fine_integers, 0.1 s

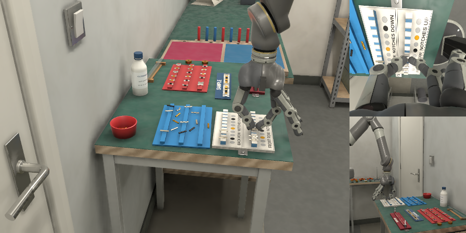R 377 -217 45, 0 0 -100, -98 21 0, 1, tips 0 -13 176, 30 112 167, 0 11 178, -30 107 170. Base. Camera 636 616 536, -4 -87 -49, -100 5 -1
37696,-21711,4533,-19743,24429,-52,88,0,-1311,17591,3034,11213,16744,0,1107,17793,-3034,10654,17028,0,0,0

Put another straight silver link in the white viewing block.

37703,-21717,4538,-19764,24397,-55,800,0,-1711,17591,3034,12213,15944,0,1507,17793,-3034,12254,15928,-8,0,-6
